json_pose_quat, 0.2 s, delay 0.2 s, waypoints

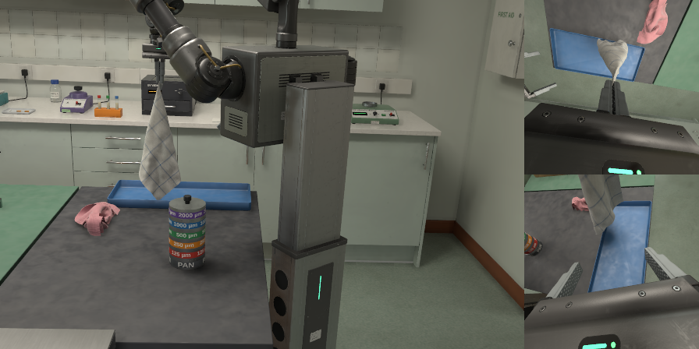R 422 -39 273, 19 72 -67, 97 -25 0, 110. L 487 194 461, -1 1 -100, 60 80 0, 2. Base. Camera -1247 1080 743, 75 -59 -30, -60 -80 5
{"right": {"position": [0.422, -0.039, 0.273], "rotation": [0.249, -0.723, -0.559, -0.321], "gripper": 0.110}, "left": {"position": [0.487, 0.194, 0.461], "rotation": [0.004, -0.319, -0.948, -0.003], "gripper": 0.002}, "base": [0.000, 0.000, 0.000]}

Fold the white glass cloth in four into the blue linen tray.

{"right": {"position": [0.421, -0.039, 0.273]}, "left": {"position": [0.488, 0.194, 0.461], "rotation": [0.004, -0.396, -0.918, -0.003], "gripper": 0.000}}
